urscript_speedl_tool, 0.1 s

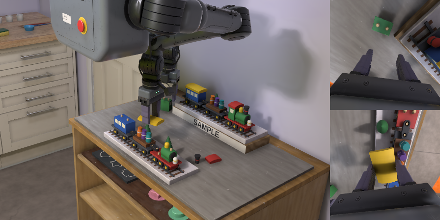R -25 725 1462, 0 100 0, -56 0 -83, 50. L 34 766 1750, -1 100 -1, 95 1 -30, 58. Base. Camera 871, 2 43 90, 100 -4 0

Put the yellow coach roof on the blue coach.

speedl(in_tool([-0.247, 0.049, 0.001, -0.01, 0.02, 0.61]), a=5) # right
rq_move(138) # right
speedl(in_tool([0.168, -0.060, 0.025, 0.01, -0.01, 0.41]), a=5) # left
rq_move(97) # left
set_base([0.000, 0.000, 0.00])
